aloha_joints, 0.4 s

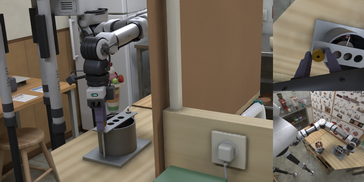R joints 20 104 98 81 75 84 -117, 527 -514 124, 0 0 -100, -29 96 0, 33. Torso joints 665. Base. Camera 1065 -1463 551, -39 87 -29, 92 39 -6
[0.354, 1.808, 1.713, 1.422, 1.310, 1.471, -2.040, 0.30, 0.665, 0.000, 0.000, 0.000]

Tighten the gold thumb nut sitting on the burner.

[0.360, 1.831, 1.740, 1.422, 1.286, 1.452, -2.671, 0.00, 0.665, 0.000, 0.000, 0.000]
